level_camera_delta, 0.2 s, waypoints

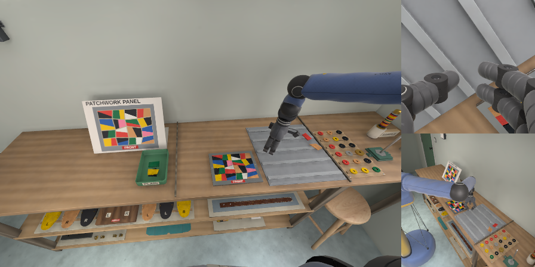R 375 666 558, -1 100 1, -59 0 -81, 21, tips 0 -23 177, 15 21 178, -15 21 178. Base. Head -5 45. Camera 737, 0 71 71, 100 1 0

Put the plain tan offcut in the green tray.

R564500512500509499500t500500500i500500500m500500500 B500500500
